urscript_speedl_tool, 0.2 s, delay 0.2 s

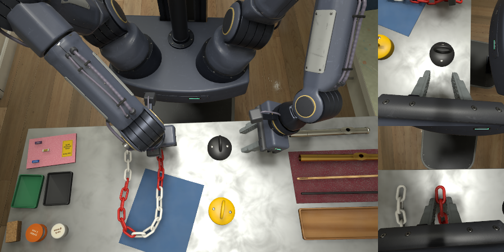R -121 717 252, -2 98 22, 100 0 9, 20. L 114 677 240, -49 87 -1, -2 0 100, 42. Camera 1547, -5 92 38, 100 5 0

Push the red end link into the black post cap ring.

speedl(in_tool([0.004, 0.055, -0.049, -0.29, 0.18, 1.05]), a=5) # right
rq_move(255) # right
speedl(in_tool([0.000, 0.000, 0.000, 0.00, 0.00, 0.00]), a=5) # left
rq_move(158) # left
